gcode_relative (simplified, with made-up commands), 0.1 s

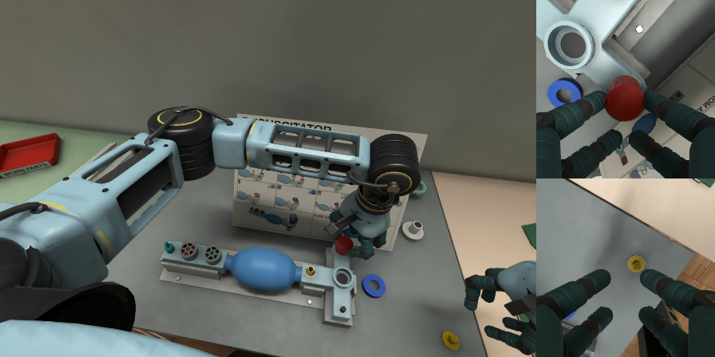R 359 -251 132, 0 0 -100, -72 -69 0, 23, tips 19 -20 131, 19 20 131, -19 20 131, -19 -20 131. L 416 -23 96, -1 0 -100, 56 83 0, 25, tips 18 20 131, 19 -22 131, -19 -10 129, -19 11 128. Base. Camera 123 31 585, 58 27 -77, 42 -91 0

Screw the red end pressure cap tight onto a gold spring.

T1 G91 G1 X0.0 Y0.0 Z0.0 A0.0 B0.0 C0.0 S23.3
T2 G91 G1 X-3.6 Y-1.6 Z-0.5 A0.0 B0.0 C-11.9 S10.5
